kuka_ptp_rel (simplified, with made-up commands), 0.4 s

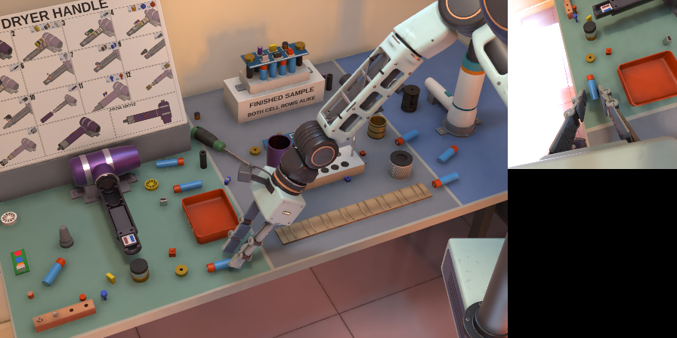R joints -21 59 46 111 -66 8 -1, 219 527 41, -18 53 -83, 94 33 0, 29. Torso joints 345. Base. Camera -702 495 1125, 73 0 -68, 0 -100 0

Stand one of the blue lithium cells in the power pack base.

PTP_REL {A1 -2.42, A2 0.06, A3 -3.44, A4 -0.47, A5 -0.91, A6 -2.93, A7 1.28}
